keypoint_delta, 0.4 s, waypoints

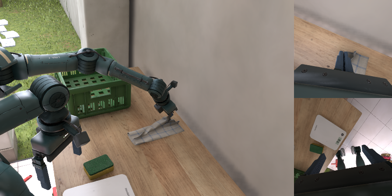R -183 500 459, 0 100 0, -39 0 -92, 110. L 138 715 991, 35 86 38, 58 13 -81, 2. Camera 761, 2 54 84, 100 -5 0

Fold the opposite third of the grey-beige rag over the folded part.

R500500500 L517504465515494501520486512
